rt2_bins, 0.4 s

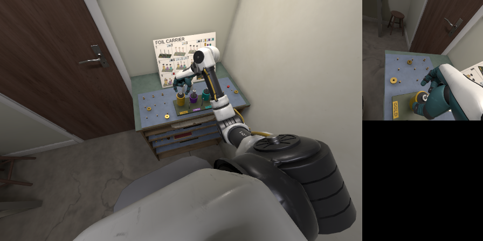R 497 -243 174, -15 14 -98, 71 70 0, 26, tips 15 18 124, 16 75 126, 6 43 73, -10 40 63, -21 39 58. Base. Camera 59 -34 672, 47 -22 -86, -42 -91 0

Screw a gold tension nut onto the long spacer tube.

0 116 189 88 113 111 167 186 128 128 128 128 128 128 128 128 128 128 128 130 128 128 128 128 128 128
